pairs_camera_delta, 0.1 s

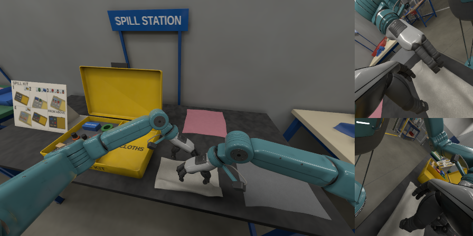R 61 232 446, 0 80 60, -98 -11 14, 70, tips 15 5 124, 21 90 125, 4 89 126. L 29 180 519, -1 80 60, -98 -12 15, 70, tips 15 -4 124, 21 -90 126, 4 -90 126. Base. Camera 529, 0 -80 -60

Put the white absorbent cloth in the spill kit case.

R: position x=-16 y=+16 z=+15 rotation rx=+0.2 ry=-0.1 rz=+0.1 grip=+1 thumb thumb_x=+0 thumb_y=+0 thumb_z=+0 index index_x=+0 index_y=+0 index_z=+0 middle middle_x=+0 middle_y=+0 middle_z=+0 | L: position x=+15 y=+18 z=+9 rotation rx=+0.1 ry=+0.0 rz=-0.2 grip=+1 thumb thumb_x=+0 thumb_y=+0 thumb_z=+0 index index_x=+0 index_y=+0 index_z=+0 middle middle_x=+0 middle_y=+0 middle_z=+0 | base forward=+0 left=+0 turn_left=+0.0
